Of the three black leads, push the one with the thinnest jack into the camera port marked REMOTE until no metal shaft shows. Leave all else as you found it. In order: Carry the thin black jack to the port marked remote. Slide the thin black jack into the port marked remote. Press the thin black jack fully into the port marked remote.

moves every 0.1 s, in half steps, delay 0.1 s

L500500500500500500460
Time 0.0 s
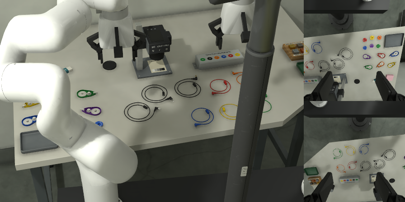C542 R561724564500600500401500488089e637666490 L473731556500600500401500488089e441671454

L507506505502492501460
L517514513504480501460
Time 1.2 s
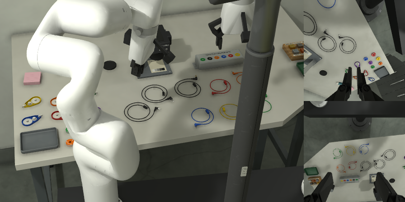C542 R561724564500600500401500488089e637666490 L488751567483599500467495406011e458666469

L522548515498418512500
L521548512498418512500
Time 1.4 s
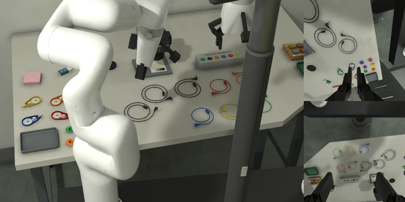C542 R561724564500600500401500488089e637666490 L490756569479598495494493400011e463666475

L520550514496420511500
L523554513492420510500
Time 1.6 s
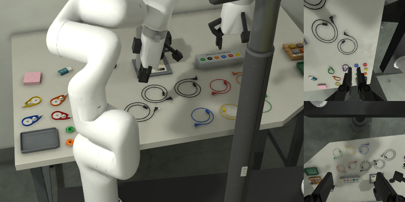C542 R561724564500600500401500488089e637666490 L492761570478596486528492404011e468667485

L520554514490420509500
L519556511490420509500
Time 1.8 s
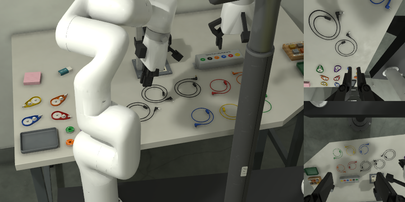C542 R561724564500600500401500488089e637666490 L495767572480595477553491416011e472669493

L519562511489420507500
L521566512490420505500
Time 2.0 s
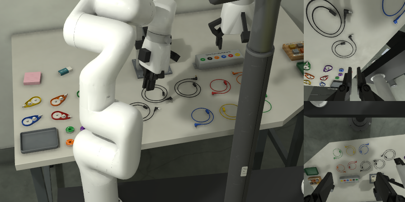C542 R561724564500600500401500488089e637666490 L497773573485594469574490433011e475672499

L519568511490428503500
L516566508491442501500
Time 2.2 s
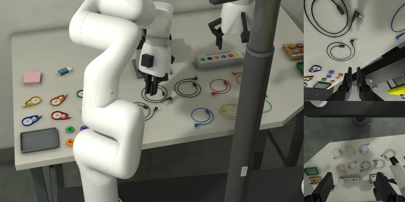C542 R561724564500600500401500488089e637666490 L499779574492592462588489455011e477675505

L511560506494462498500e516522531
L504548506
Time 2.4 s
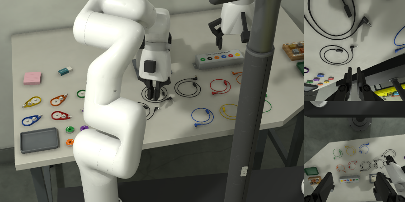C542 R561724564500600500401500488089e637666490 L500784574497591459593488466011e478676507

L504530501501496498500
L503514499
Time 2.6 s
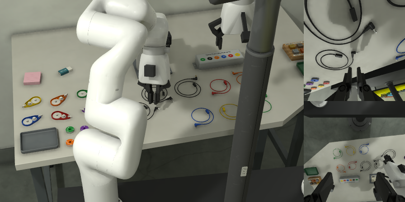C542 R561724564500600500401500488089e637666490 L500789575499591459595488471011e480678511

hold
L500500500
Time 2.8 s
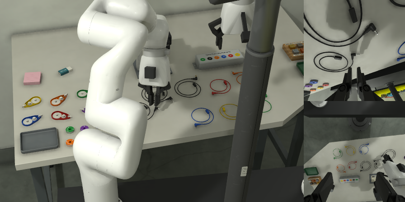C542 R561724564500600500401500488089e637666490 L500789575499591459595488471011e480678511

hold
L500504500
L499518502
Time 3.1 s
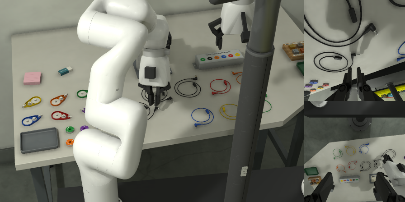C542 R561724564500600500401500488089e637666490 L500789575499591459595488470011e480678511

L499534502
L497538501
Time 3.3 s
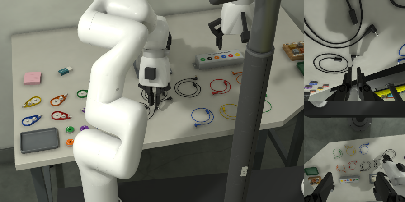C542 R561724564500600500401500488089e637666490 L500791575499591459595488470011e480679511

L499530502
L499520502
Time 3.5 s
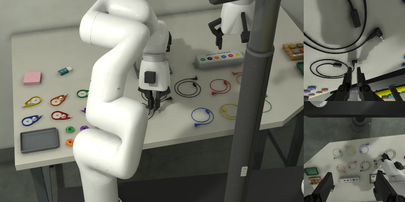C542 R561724564500600500401500488089e637666490 L500795575499591459595488470011e481680513

L500514500
L500506500
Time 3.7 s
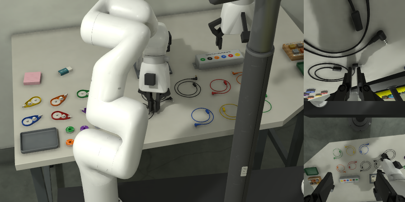C542 R561724564500600500401500488089e637666490 L500797575499591459595487470011e481681514

L500506500500500500489
hold
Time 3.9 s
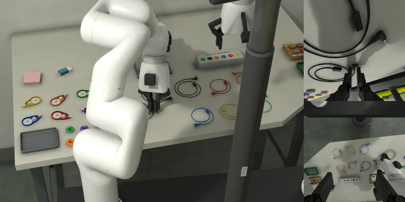C542 R561724564500600500401500488089e637666490 L500797575499591459595488470011e481681514

hold
hold
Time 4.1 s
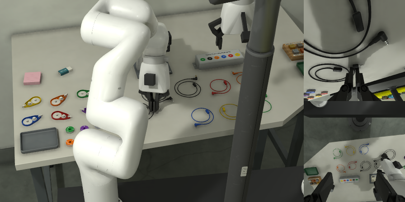C542 R561724564500600500401500488089e637666490 L500797575499591459595488471005e481681514

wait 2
L503490499500502500500
L502476501500498500500
L504458506504482500500
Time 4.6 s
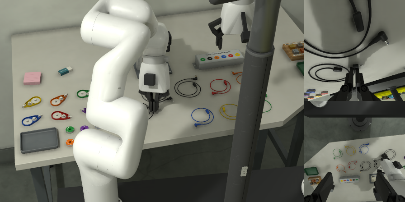C542 R561724564500600500401500488089e637666490 L500797575499591459595488470004e481681514

L506450513509460499500
L508448514511442498500
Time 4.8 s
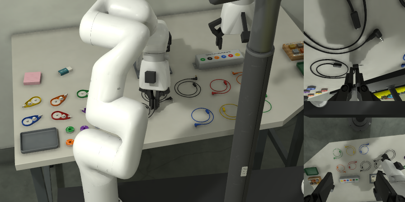C542 R561724564500600500401500488089e637666490 L500793576500592460596488474004e480679512

L513450517513432499500
L513454522513428500500
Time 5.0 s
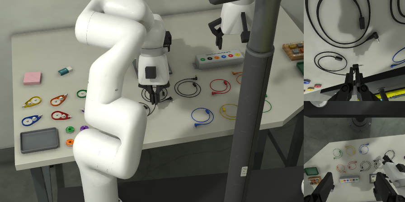C542 R561724564500600500401500488089e637666490 L501788577508593464599488491004e478677509

L514458524514426503500
L514464524513426505500
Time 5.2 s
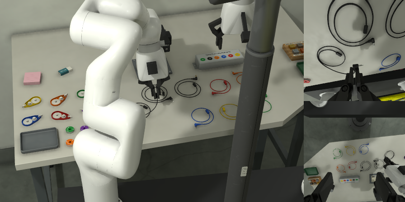C542 R561724564500600500401500488089e637666490 L502783579516595471598488515004e476674504

L513464528512426507500
L515470529512428509500
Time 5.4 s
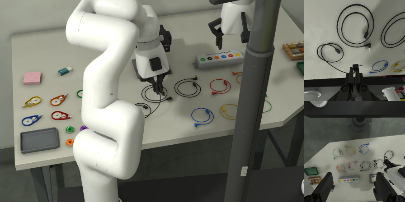C542 R561724564500600500401500488089e637666490 L504780582520596480592489538004e474672500

L517470530512428509500
L517472530511426510500
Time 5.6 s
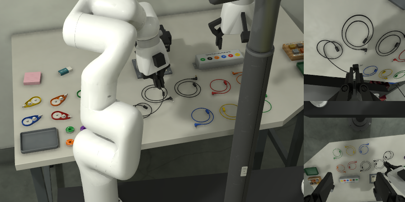C542 R561724564500600500401500488089e637666490 L506776585521597491576489564004e473670496

L515474533509426512500
L521478535508426514500
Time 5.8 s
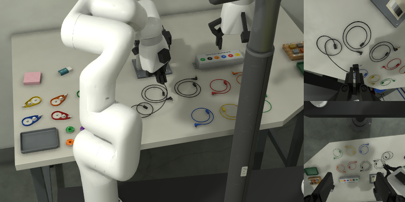C542 R561724564500600500401500488089e637666490 L506774587520598498563489577004e473670495

L522480540505426515500
L521484542503426514500
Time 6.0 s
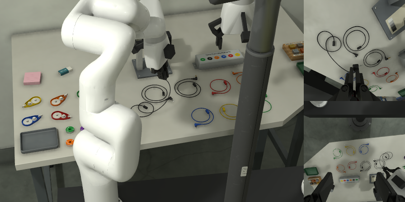C542 R561724564500600500401500488089e637666490 L508771591516599504543489590004e473669494

L522486544501428513500
L522490544501434513500
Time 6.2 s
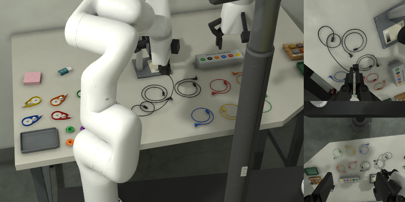C542 R561724564500600500401500488089e637666490 L510770595510599508520490597004e475670495

L520496544500446513500
L511500540499466508500e538522529
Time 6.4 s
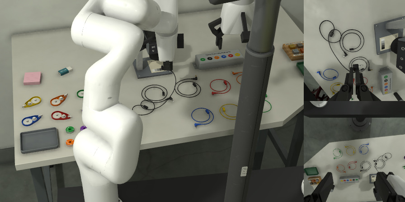C542 R561724564500600500401500488089e637666490 L513769599503599510498490599004e479672498

L506500536501484503500
L501502520
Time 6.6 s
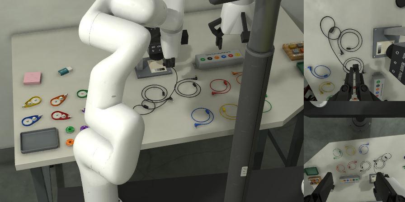C542 R561724564500600500401500488089e637666490 L514769603498599510484490598004e483674501

L501502509
L500500500500500500500
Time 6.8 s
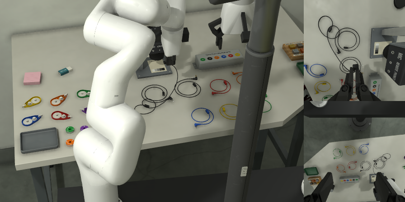C542 R561724564500600500401500488089e637666490 L514769606498599510482489598004e484675503

hold
L500500500
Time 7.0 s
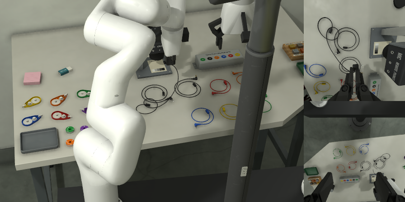C542 R561724564500600500401500488089e637666490 L514769606498599511482489598004e484675503

hold
hold
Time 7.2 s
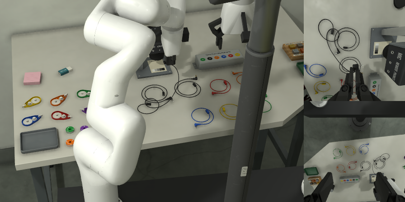C542 R561724564500600500401500488089e637666490 L514769606498599510482489598004e484675503

L500500500
hold
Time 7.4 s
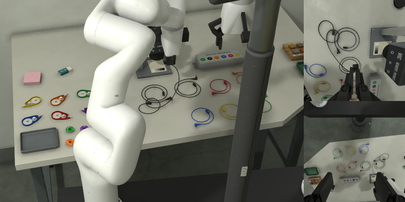C542 R561724564500600500401500488089e637666490 L514769606498599510482489598004e484675503

hold
L498500512501502498500
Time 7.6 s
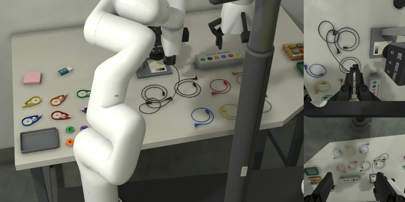C542 R561724564500600500401500488089e637666490 L514769606498599510482489598004e484675503

L495502526501502496500
L492502540501504492500
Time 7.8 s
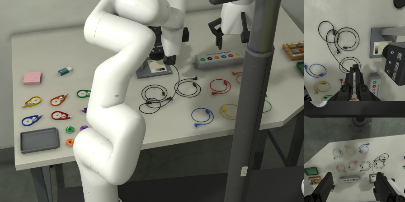C542 R561724564500600500401500488089e637666490 L514769606499599511483489598004e484676503

L490502543502504490500
L491500541503504491500
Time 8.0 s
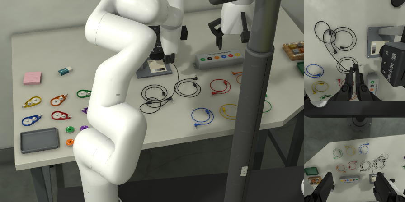C542 R561724564500600500401500488089e637666490 L513769611502599511484490598004e485678507

L494502534
L497502525
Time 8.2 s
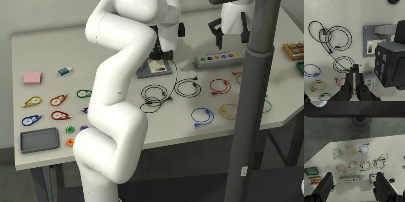C542 R561724564500600500401500488089e637666490 L512769614504599511484489598004e485678508

L498500516
L495500507
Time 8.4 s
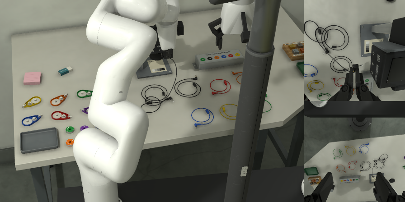C542 R561724564500600500401500488089e637666490 L512769617505599512485489598004e485680510

hold
hold
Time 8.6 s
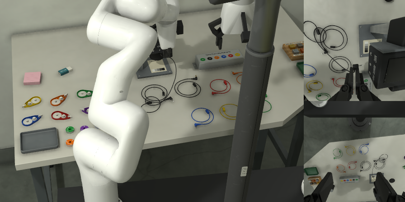C542 R561724564500600500401500488089e637666490 L512769618505599512485489598004e485680510

L500500500
hold
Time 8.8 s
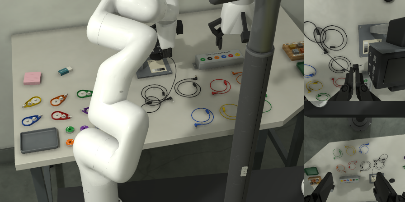C542 R561724564500600500401500488089e637666490 L512769618505599512485489598004e485680510

L500498504
L498498510
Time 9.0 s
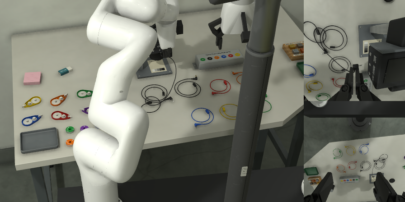C542 R561724564500600500401500488089e637666490 L512769618505599512485489598004e485680511

L495498513
L495500513
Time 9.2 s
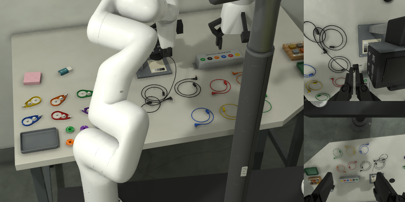C542 R561724564500600500401500488089e637666490 L512769619505599512485489598004e485681512

L498498512
L499500508
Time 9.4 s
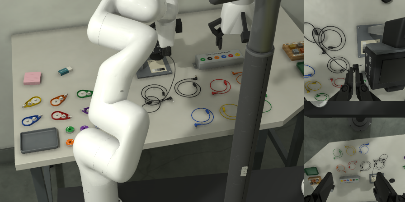C542 R561724564500600500401500488089e637666490 L511769620505599512485489598004e485681512

L497500508
L497498508
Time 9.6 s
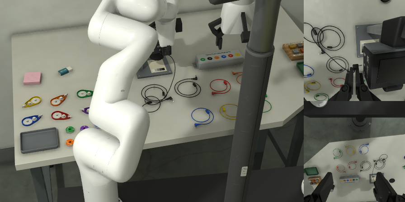C542 R561724564500600500401500488089e637666490 L511769621505599512485489598004e486682513

L497498508
L497498508
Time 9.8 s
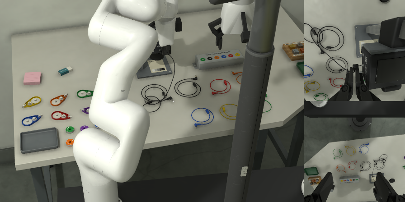C542 R561724564500600500401500488089e637666490 L511769621505599512485489598004e486682513

L497498509
L495496509
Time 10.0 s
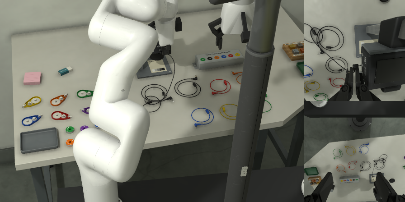C542 R561724564500600500401500488089e637666490 L511769622505599512485489598004e486682514

L494496511
L494496511
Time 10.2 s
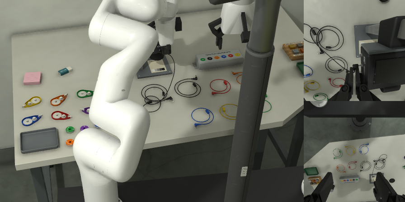C542 R561724564500600500401500488089e637666490 L511769622505599511485490598004e486683514

hold
L497498503
